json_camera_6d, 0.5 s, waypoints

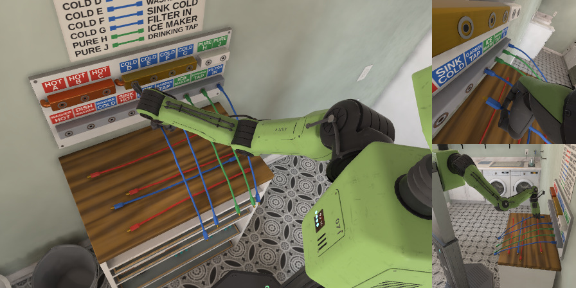R -188 -56 1113, -44 47 77, 78 -23 59, 0, tips 17 38 107, 19 53 109, 7 45 62, -10 44 56. Base. Camera 1904, 13 -59 -80
{"arm": {"position": [-0.188, -0.056, 1.113], "rotation": [-0.454, -0.852, 0.260, 0.776, -0.234, 0.586], "gripper": 0.000, "thumb": [0.017, 0.038, 0.107], "index": [0.019, 0.053, 0.109], "middle": [0.007, 0.045, 0.062], "ring": [-0.010, 0.044, 0.056]}, "base": [0.000, 0.000, 0.000]}

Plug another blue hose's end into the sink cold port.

{"arm": {"position": [-0.201, -0.076, 1.134], "rotation": [-0.460, -0.843, 0.280, 0.779, -0.232, 0.582], "gripper": 0.000, "thumb": [0.021, 0.060, 0.092], "index": [0.024, 0.031, 0.092], "middle": [0.007, 0.046, 0.062], "ring": [-0.010, 0.044, 0.056]}, "base": [0.000, 0.000, 0.000]}
